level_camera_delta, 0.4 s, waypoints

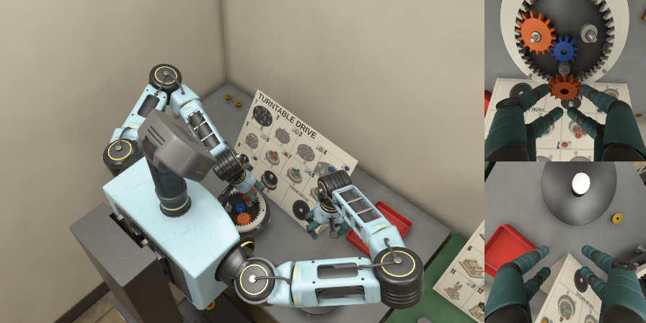R 194 1160 648, 0 100 0, -100 0 -1, 46, tips 19 -31 131, 19 31 131, -19 31 131, -19 -31 131. L -18 1178 810, 29 92 27, -70 1 71, 40, tips 19 27 131, 19 -29 131, -19 -10 127, -19 11 127. Base. Camera 1310, -3 79 61, 100 4 0

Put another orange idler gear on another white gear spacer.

R499500501500500500499t500500500i500500500m500500500r500500500 L500506498499500500485t500488497i500520495m500500500r500499499 B500500500
